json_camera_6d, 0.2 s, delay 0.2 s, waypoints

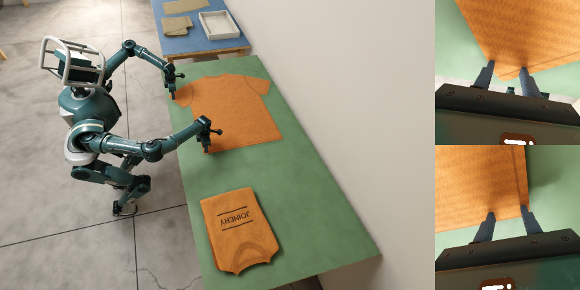R -74 11 1404, -2 60 80, 26 78 -57, 49. L -306 -343 1662, -4 60 80, 24 78 -58, 49. Base. Camera 1943, 3 -60 -80
{"right": {"position": [-0.074, 0.011, 1.404], "rotation": [0.966, -0.195, 0.171, 0.259, 0.777, -0.574], "gripper": 0.049}, "left": {"position": [-0.306, -0.343, 1.662], "rotation": [0.971, -0.168, 0.170, 0.236, 0.782, -0.577], "gripper": 0.049}, "base": [0.000, 0.000, 0.000]}

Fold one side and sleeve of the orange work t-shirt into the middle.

{"right": {"position": [-0.075, 0.011, 1.408], "rotation": [0.966, -0.194, 0.172, 0.258, 0.778, -0.573], "gripper": 0.040}, "left": {"position": [-0.306, -0.342, 1.663], "rotation": [0.971, -0.167, 0.173, 0.237, 0.784, -0.573], "gripper": 0.041}, "base": [0.000, 0.000, 0.000]}
